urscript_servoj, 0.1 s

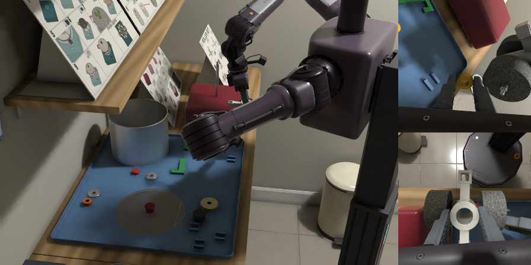R joints 119 16 -121 106 -70 33 145, 391 -80 202, -23 -12 -97, -49 87 1, 41. L joints 74 63 -118 126 -2 -7 -64, 383 29 117, 31 -77 -55, -33 -63 70, 25. Torso joints 826. Base. Camera -269 1296 1008, 45 -72 -52, -85 -53 1
servoj([2.0683, 0.2807, -2.1106, 1.8532, -1.2151, 0.5748, 2.5262]) # right
rq_move(160) # right
servoj([1.2833, 1.1013, -2.0553, 2.2033, -0.0404, -0.1263, -1.1206]) # left
rq_move(198) # left
set_torso([0.826])
set_base([0.000, 0.000, 0.0000])

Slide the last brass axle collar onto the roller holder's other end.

servoj([2.0470, 0.2403, -2.0948, 1.8076, -1.2101, 0.5803, 2.5507]) # right
rq_move(182) # right
servoj([1.2474, 1.1824, -2.1200, 2.2180, 0.1063, -0.0164, -1.5100]) # left
rq_move(255) # left
set_torso([0.827])
set_base([0.000, 0.000, -0.0002])
